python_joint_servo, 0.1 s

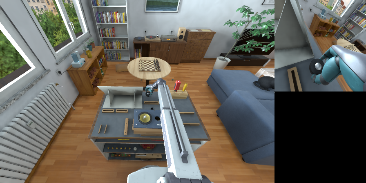R joints 2 83 244 32 -61 -48, 828 72 108, -9 10 -99, 79 61 -1, 28, tips 16 11 123, 15 77 123, 7 31 71, -8 28 65, -17 31 57. Torso joints 694. Base. Camera 37 173 879, 73 2 -69, 2 -100 0
arm.servo_j([0.040, 1.447, 0.244, 0.562, -1.070, -0.833])
arm.gripper.move(0.028)
arm.move_thumb(0.016, 0.011, 0.123)
arm.move_index(0.015, 0.077, 0.123)
arm.move_middle(0.007, 0.031, 0.071)
arm.move_ring(-0.008, 0.028, 0.065)
arm.move_little(-0.017, 0.031, 0.057)
torso.move(0.694)
base.move(0.000, 0.000, 0.000)

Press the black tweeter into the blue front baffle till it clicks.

arm.servo_j([0.039, 1.450, 0.243, 0.560, -1.072, -0.831])
arm.gripper.move(0.013)
arm.move_thumb(0.016, 0.036, 0.117)
arm.move_index(0.018, 0.047, 0.117)
arm.move_middle(0.007, 0.032, 0.070)
arm.move_ring(-0.008, 0.029, 0.063)
